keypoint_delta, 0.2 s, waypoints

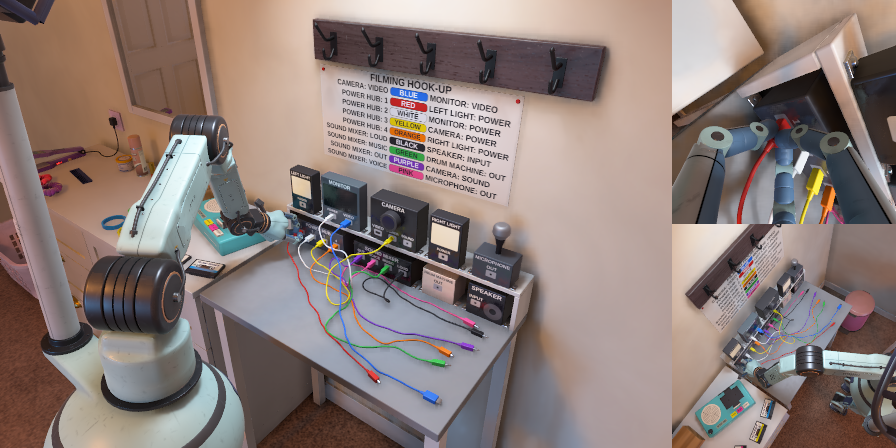R -151 812 1339, 54 57 62, 84 -42 -36, 4, tips 0 -15 145, -1 0 139, -12 7 146. Base. Camera 863, -2 51 86, 100 4 0

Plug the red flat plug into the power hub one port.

R502501501504498499496502502t500518491i491495493m524486483 B500500500
